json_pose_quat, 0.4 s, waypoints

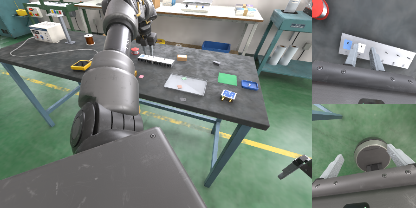R 457 26 820, 0 0 -100, 0 -100 0, 110. L 390 882 850, 19 19 -96, 72 -70 1, 29. Camera 84 78 1219, 30 67 -68, 92 -40 0
{"right": {"position": [0.457, 0.026, 0.820], "rotation": [0.001, 1.000, 0.000, 0.000], "gripper": 0.110}, "left": {"position": [0.390, 0.882, 0.850], "rotation": [0.050, -0.913, -0.385, -0.125], "gripper": 0.029}}

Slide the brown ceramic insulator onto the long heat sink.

{"right": {"position": [0.456, 0.025, 0.820], "rotation": [0.000, 1.000, 0.000, 0.000]}, "left": {"position": [0.403, 0.739, 0.879], "rotation": [0.049, -0.874, -0.471, -0.106]}}
